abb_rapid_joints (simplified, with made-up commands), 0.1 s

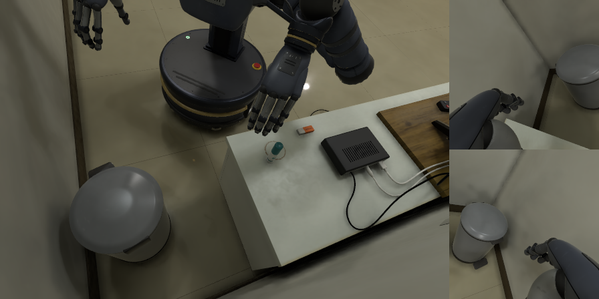R joints 103 36 -77 118 72 -97 79, 487 -92 653, 0 0 -100, 100 0 0, 96, tips 15 -12 123, 21 106 124, 4 106 125, -13 107 122, -28 104 102. L joints 65 59 -29 113 66 -102 35, 515 328 653, 0 0 -100, -100 0 0, 96, tips 15 12 123, 21 -106 124, 4 -106 125, -13 -107 122, -28 -104 102. Torso joints 205. Camera 883 343 1050, -49 -10 -86, -41 90 13
T_ROB_R: MoveAbsJ [103.3,36.5,-77.2,118.3,72.5,-97.2,78.5], v10, fine, tool0;
T_ROB_R: g_MoveTo 96.0;
T_ROB_R: Set_thumb [14.9,-12.0,123.1];
T_ROB_R: Set_index [21.1,105.6,124.2];
T_ROB_R: Set_middle [3.9,106.3,125.3];
T_ROB_R: Set_ring [-12.6,106.7,121.6];
T_ROB_R: Set_little [-28.1,104.4,102.2];
T_ROB_L: MoveAbsJ [65.2,59.5,-29.5,112.9,66.0,-102.1,35.4], v10, fine, tool0;
T_ROB_L: g_MoveTo 96.0;
T_ROB_L: Set_thumb [15.0,12.0,123.1];
T_ROB_L: Set_index [21.1,-105.6,124.2];
T_ROB_L: Set_middle [4.0,-106.2,125.3];
T_ROB_L: Set_ring [-12.6,-106.9,121.5];
T_ROB_L: Set_little [-28.1,-104.4,102.2];
Set_torso [204.8];

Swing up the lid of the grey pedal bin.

T_ROB_R: MoveAbsJ [103.7,36.4,-76.9,117.9,72.9,-97.5,78.2], v150, fine, tool0;
T_ROB_L: MoveAbsJ [66.0,59.1,-29.6,112.5,66.1,-102.7,35.2], v150, fine, tool0;
Set_torso [182.6];
